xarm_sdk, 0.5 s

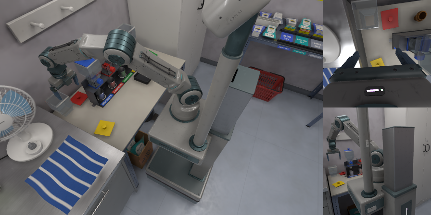R 635 233 235, 12 -1 -99, -3 -100 1, 110. Base. Camera -95 573 940, 27 -53 -80, -89 -46 0
arm.set_servo_cartesian([634.9, 232.8, 235.2, 179.6, -7.0, -1.5])
arm.set_gripper_position(847)
base.move(0.0, 0.0, 0.0)

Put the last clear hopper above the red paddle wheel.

arm.set_servo_cartesian([735.2, 258.2, 174.6, 180.0, -8.0, -1.6])
arm.set_gripper_position(850)
